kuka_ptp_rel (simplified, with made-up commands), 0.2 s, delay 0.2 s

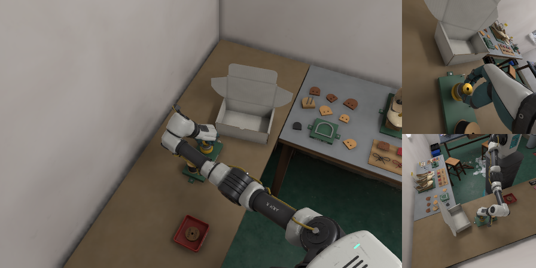R joints 58 28 35 -18 -108 112, 464 -592 891, 0 0 -100, -78 -63 0, 24, tips 15 26 124, 24 65 125, 6 65 125, -10 42 56, -22 42 51. Torso joints 325. Base. Camera 204 145 2051, 21 -54 -82, -95 -30 -4

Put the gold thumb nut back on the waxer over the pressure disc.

PTP_REL {A1 0.52, A2 -0.03, A3 -0.95, A4 -0.29, A5 0.32, A6 0.20}
GRIP(9.5)
